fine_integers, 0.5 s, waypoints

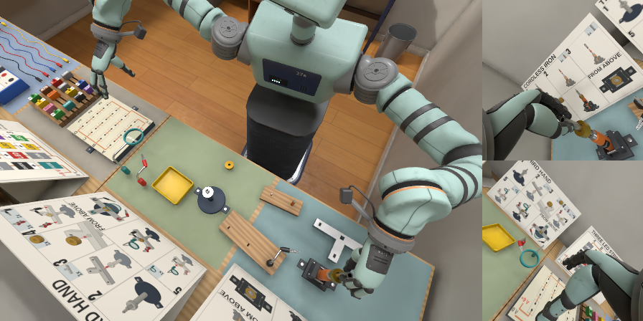R 443 -419 238, 0 0 -100, 98 -21 0, 81, tips 13 -10 103, 18 89 104, 3 90 105. L 643 283 205, 12 1 -99, -99 -10 -12, 5, tips 13 -31 105, 20 -49 105, 5 -50 106. Base. Camera 719 95 694, -40 -20 -90, -42 91 -2
44268,-41933,23836,-24374,-19783,3,8060,1260,-1034,10330,1784,8898,10428,338,8962,10528,64342,28267,20468,-22552,20485,-1270,543,1306,-3147,10489,1978,-4864,10526,518,-5034,10581,0,0,0

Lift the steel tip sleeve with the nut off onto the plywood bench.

44287,-41973,23809,-24372,-19783,6,8060,1258,-1032,10331,1784,8896,10429,337,8961,10529,64938,28288,23418,-23221,21102,-41,0,1305,-3848,10289,1916,-4548,10432,509,-4612,10410,-9,-4,-3
